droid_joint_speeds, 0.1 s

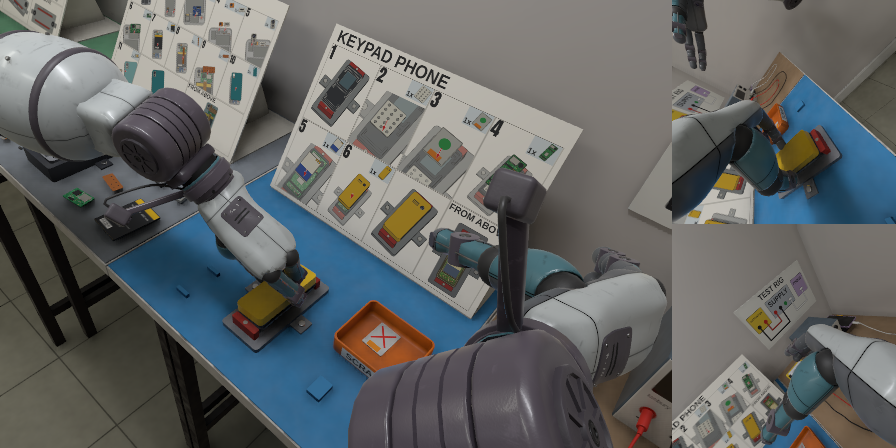R joints 78 64 -16 143 -136 87 -50, 663 -257 294, 66 60 -45, 63 -77 -11, 119, tips 21 -14 152, 30 130 154, 6 130 155. L joints 119 51 -86 125 77 -46 -17, 639 10 48, 35 -8 -93, -2 100 -9, 27, tips 22 -24 153, 23 -86 154, 9 -55 79. Torso joints 277. Camera 321 -302 586, 59 43 -68, 65 -75 9

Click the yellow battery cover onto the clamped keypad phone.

[-0.02, 0.01, 0.01, 0.00, 0.01, -0.02, 0.00, 0.00, 0.000, 0.000, 0.000, 0.000, 0.000, 0.000, 0.000, 0.000, 0.000, 0.15, -0.20, -0.07, -0.03, -0.08, -0.40, 0.14, 0.90, 0.000, 0.000, 0.000, 0.000, 0.000, 0.000, 0.000, 0.000, 0.000, 0.000]
